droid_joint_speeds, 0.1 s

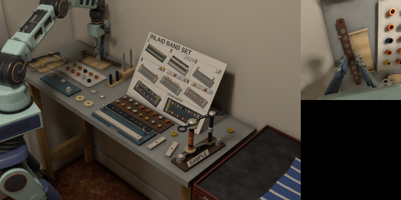R joints -36 67 -2 47 2 66 -77, 593 385 31, 1 0 -100, -94 -35 -1, 25. Torso joints 395. Base. Camera -276 -1412 1093, 45 69 -56, 84 -55 0

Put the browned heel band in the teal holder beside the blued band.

[0.00, -0.10, 0.00, 0.06, -0.01, 0.04, 0.00, 0.88, 0.001, 0.000, 0.000, 0.00]
